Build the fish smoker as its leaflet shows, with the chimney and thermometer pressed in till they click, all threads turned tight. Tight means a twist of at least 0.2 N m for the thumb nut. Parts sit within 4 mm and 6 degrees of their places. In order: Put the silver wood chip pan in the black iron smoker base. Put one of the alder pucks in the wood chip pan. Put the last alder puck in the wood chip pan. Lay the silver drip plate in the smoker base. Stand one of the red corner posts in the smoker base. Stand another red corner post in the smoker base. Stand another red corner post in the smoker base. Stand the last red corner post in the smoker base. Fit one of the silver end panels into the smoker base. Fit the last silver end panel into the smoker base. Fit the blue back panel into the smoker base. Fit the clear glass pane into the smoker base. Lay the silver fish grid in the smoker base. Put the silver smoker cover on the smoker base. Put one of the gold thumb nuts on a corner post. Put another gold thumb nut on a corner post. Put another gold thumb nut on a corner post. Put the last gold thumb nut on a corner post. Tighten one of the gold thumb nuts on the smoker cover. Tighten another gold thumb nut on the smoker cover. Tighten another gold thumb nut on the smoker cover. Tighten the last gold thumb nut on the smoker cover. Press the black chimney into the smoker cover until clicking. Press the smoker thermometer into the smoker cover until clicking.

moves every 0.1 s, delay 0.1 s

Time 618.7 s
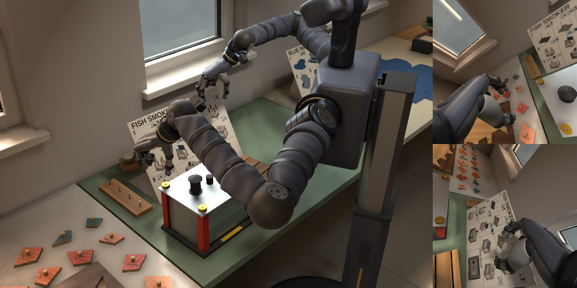C532 R497688635500600500401500490056t514511624i524582626m506582625r490540566l478539559e576644698 L458682518500600501583500445054t515488624i524419626m506419625r490460566l479461560e523655442

L499500503 B514499438
B516499433
R502500501 B517499428
B517499425
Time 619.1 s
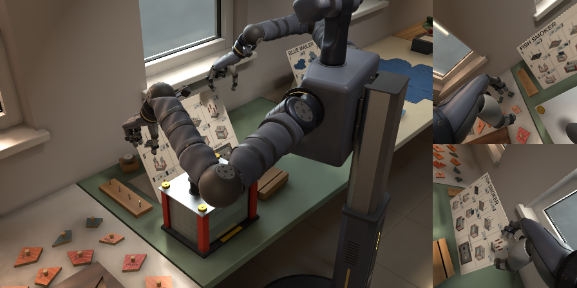C532 R507688655500600500400500509056t514511624i524582626m506582625r490540566l478539559e596644702 L447682547500600500572500431054t515488624i524419626m506419625r490460566l479461560e497654460

B517499425
B517499427
B516499431
B514499438
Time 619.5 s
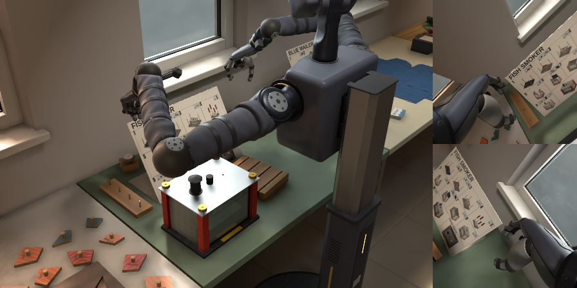C532 R524688677500600500405500531056t514511624i524582626m506582625r490540566l478539559e621644702 L441682585500600500555500416054t515488624i524419626m506419625r490460566l479461560e470654489

R500499499 B512499447
B510499458
B507500469
R499499499 L500500498 B504500482
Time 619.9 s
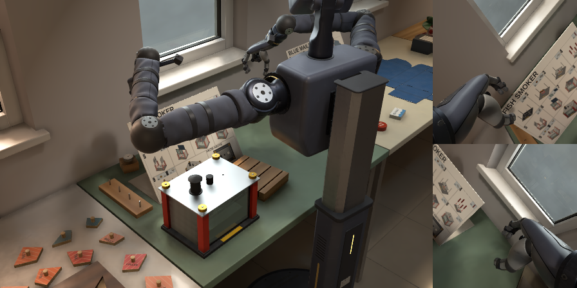C532 R539688690500600500411500546056t514511624i524582626m506582625r490540566l478539559e639644699 L442682613500600500540500408054t515488624i524419626m506419625r490460566l479461560e455654513

R499499498 L500500497
R499499498
hold
hold
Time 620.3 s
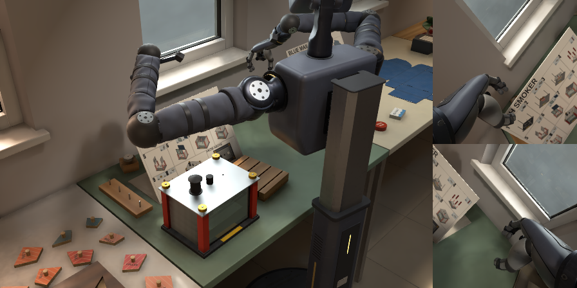C532 R542688692500600500413500549056t514511624i524582626m506582625r490540566l478539559e642644698 L443682618500600500537500407054t515488624i524419626m506419625r490460566l479461560e453655518

hold
L496503509500505500500
L490506518500510501500
L484511525499515502500
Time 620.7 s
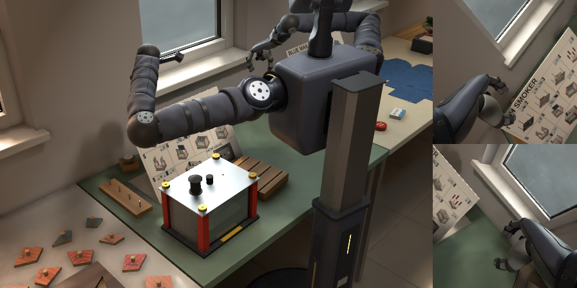C532 R542688692500600500413500549056t514511624i524582626m506582625r490540566l478539559e642644698 L442682619500600500535500406054t515488624i524419626m506419625r490460566l479461560e453654518

L481515528499519502500
L479518524500520502500
L479520515500520502500
L480522505500519502500
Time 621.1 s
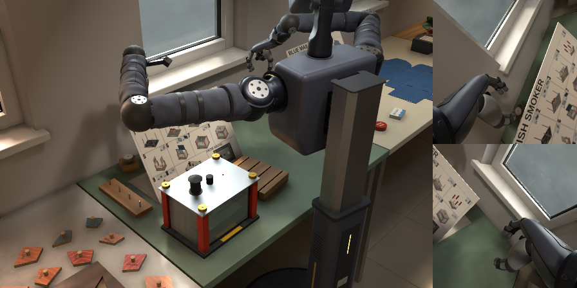C532 R541688692500600500413500549056t514511624i524582626m506582625r490540566l478539559e642644698 L434689630498600499509499400054t515488624i524419626m506419625r490460566l479461560e448647528

L481523497501518502500
L481525492501518503500
L481527489501518503500
L483529488501517503500
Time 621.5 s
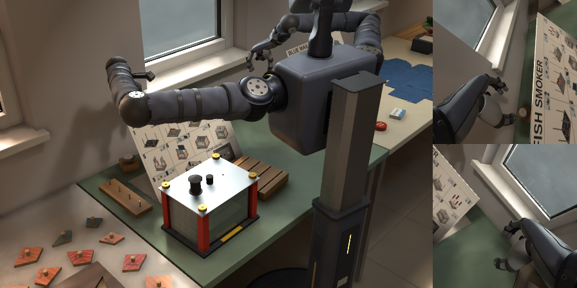C532 R542688692500600500413500549056t514511624i524582626m506582625r490540566l478539559e642644698 L425699630494600500481499402054t515488624i524419626m506419625r490460566l479461560e447648532

L484530487501517503500
L485532489501518503500e497502510
L486534492501518503500e495501516
L488537499502518503500
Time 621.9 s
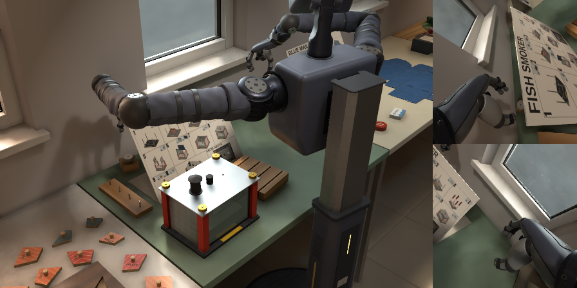C532 R542688692500600500413500549056t514511624i524582626m506582625r490540566l478539559e642644698 L418712625491600503456499410054t515488624i524419626m506419625r490460566l479461560e445650535

L491541505502519502500
L494542513502519502500
L497541519502517502500
L500535520502514502500
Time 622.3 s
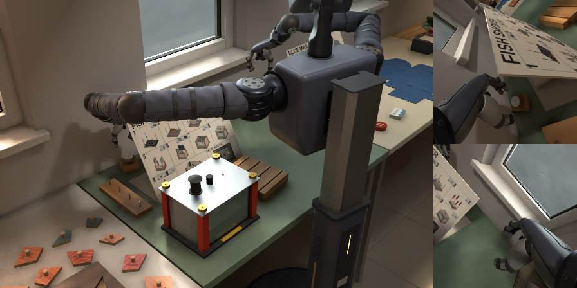C532 R542688692500600500413500549056t514511624i524582626m506582625r490540566l478539559e642644698 L414729627490599509433500426054t515488624i524419626m506419625r490460566l479461560e442654548

L501528517502511502500e500521528
L501519513502507501500e501518520
L501512508501505501500e501514513
L500505504e501507506
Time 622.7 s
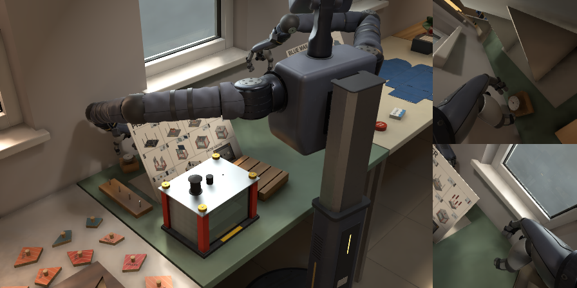C532 R542688692500600500413500549056t514511624i524582626m506582625r490540566l478539559e642644698 L414742635490599513421500438054t515488624i524419626m506419625r490460566l479461560e442662561

L500502501e500502502
hold
hold
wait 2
L500501500501504501500t500496500i500502500m500502500
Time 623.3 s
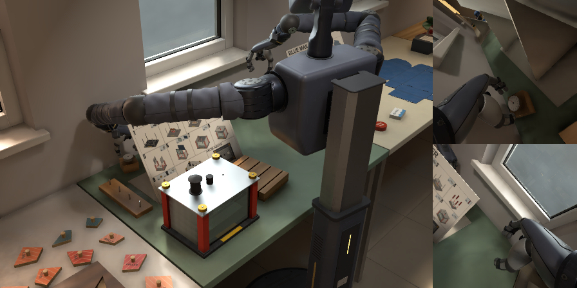C532 R542688692500600500413500549056t514511624i524582626m506582625r490540566l478539559e642644698 L414744636489598514420500440054t515488624i524419626m506419625r490460566l479461560e442664563

L501502500503507501500t501484498i499507499m500507498r500500498l500499498
L501504500504510502500t500495500i500502500m500502500r500500501l500499500e501510502
L501505500504511502500t501484498i499508499m500508499r500500499l500500499
L501509500503509502500t499506501i500499500m500500501r500500501l500500501
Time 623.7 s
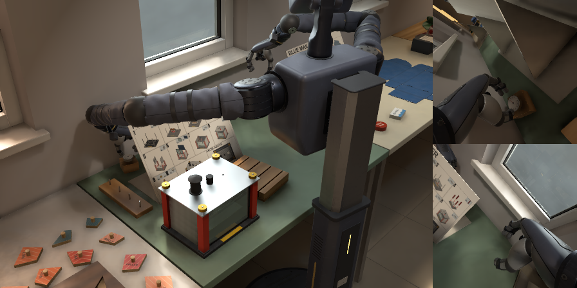C532 R542688692500600500413500549056t514511624i524582626m506582625r490540566l478539559e642644698 L414745636489598519415500448039t516477623i523423625m506423624r490460565l479461559e443666563

L501512501503506501500
L500514500m500497501
L500514499
L500508500
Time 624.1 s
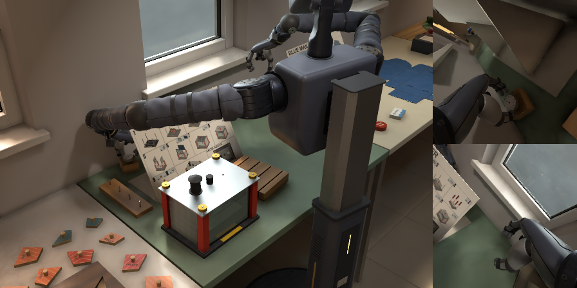C532 R542688692500600500413500549056t514511624i524582626m506582625r490540566l478539559e642644698 L414750636489597523410501456044t515482624i523423625m506423625r490460566l479461559e443670566

hold
hold
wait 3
L500499501
hold
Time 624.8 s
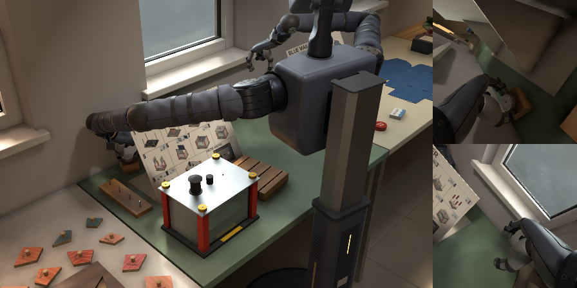C532 R541688692500600500413500549056t514511624i524582626m506582625r490540566l478539559e642644698 L414752636489597523410501456046t514483624i523423625m506423626r490460566l479461559e444671566

hold
L500500500
hold
Lt501494500i500503500m500505500
Li500504500
Lt500494500i500504500m500506500
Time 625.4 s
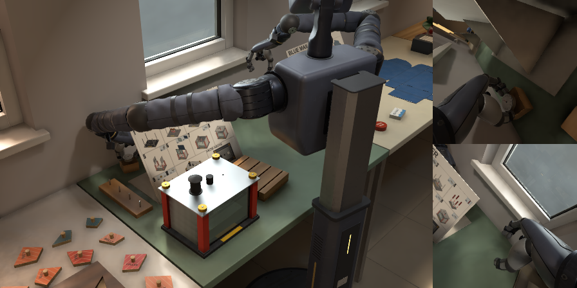C532 R542688692500600500413500549056t514511624i524582626m506582625r490540566l478539559e642644698 L414752636489597523410501456041t515481624i523424625m506425626r490460566l479461559e444671567

Lt500501500i500504501m500506500
Lt500502500i500504501m500506500
Lt500499500i501500500m500501500
Lt501491499i500501499m500501499r500500499l500500499
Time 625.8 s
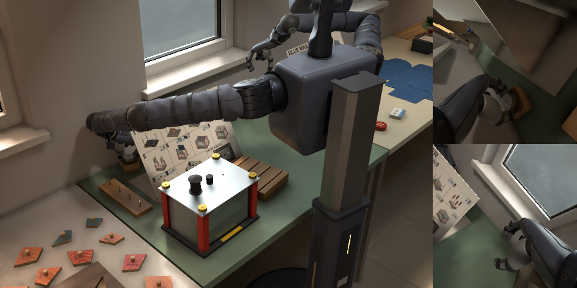C532 R542688692500600500413500549056t514511624i524582626m506582625r490540566l478539559e642644698 L414751636489597523410501456036t515481625i523428626m506432626r490460566l479461559e444671567

Lt501483497i500504499m500504498r500500497l500500497
Lt501480495i499508498m500508497l501500497
Lt501483496i499509498m500509497r500500497
Lt501482496i499511498m500510497r500500497l501499498
